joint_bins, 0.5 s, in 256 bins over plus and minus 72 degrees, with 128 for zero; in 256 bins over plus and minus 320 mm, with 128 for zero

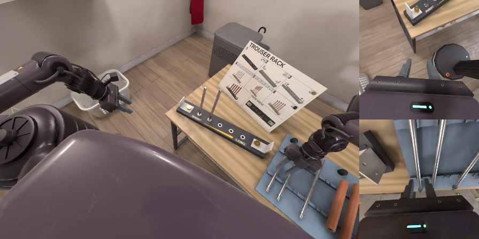R joints 86 38 -122 70 -75 26 132, 439 -298 65, -41 9 -91, -21 -98 0, 28. L joints 100 125 -108 124 -64 11 44, 301 415 190, 35 -36 -87, -71 -71 1, 41. Torso joints 724. Base. Head 31 60. Camera 111 35 698, 43 26 -87, 51 -86 0

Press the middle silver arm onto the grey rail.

119 122 127 117 133 128 126 64 128 128 128 128 128 128 128 95 128 128 128 128 128 128
